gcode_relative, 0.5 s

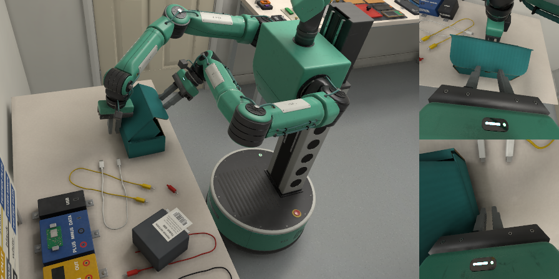R 758 3 48, 13 0 -99, 99 4 13, 14. L 572 -2 141, 76 2 -64, 2 -100 0, 40. Base. Camera 880 972 979, -33 -63 -70, -93 36 12

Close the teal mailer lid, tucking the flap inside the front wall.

T2 G91 G1 X24.6 Y0.2 Z-24.7 A-0.1 B-3.3 C0.2 S40.0
